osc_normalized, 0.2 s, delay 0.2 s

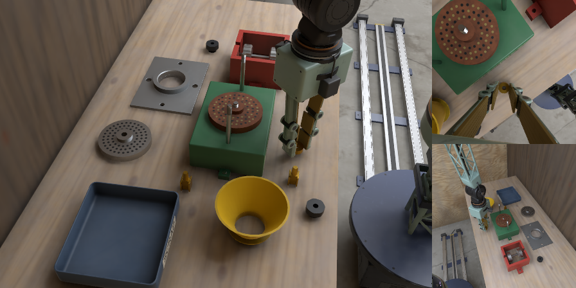R 496 300 859, 0 0 -100, -72 -69 1, 30. Camera 543 1009 1555, 13 -69 -72, -98 -19 1

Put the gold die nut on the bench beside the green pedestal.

[0.001, 0.000, -0.011, 0.000, 0.000, 0.000, 0.99]
